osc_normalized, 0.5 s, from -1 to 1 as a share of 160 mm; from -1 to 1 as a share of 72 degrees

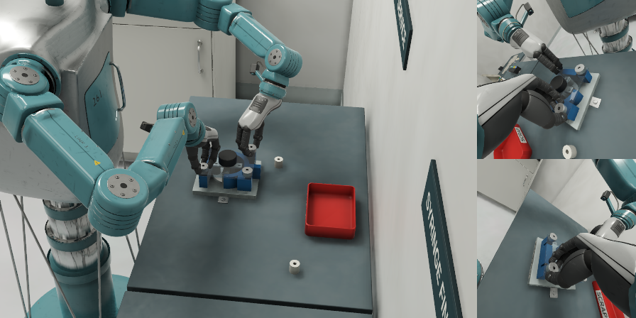R 367 -42 73, 0 -1 -100, 43 90 -1, 17, tips 16 30 124, 24 62 126, 6 62 125. L 473 46 72, 0 1 -100, 50 87 1, 17, tips 15 -31 124, 24 -63 126, 6 -62 125. Base. Camera 600 -1296 1062, -9 79 -61, 99 12 0

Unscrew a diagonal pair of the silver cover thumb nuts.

[0.005, 0.000, 0.000, 0.003, 0.001, 0.634, 0.96, 0.000, 0.000, 0.000, 0.000, 0.000, 0.000, 0.000, 0.000, 0.000, -0.003, 0.006, 0.000, -0.001, -0.005, 0.637, 0.97, 0.006, -0.001, -0.001, 0.000, 0.000, 0.000, 0.000, 0.000, 0.000, 0.000, 0.000, 0.000]
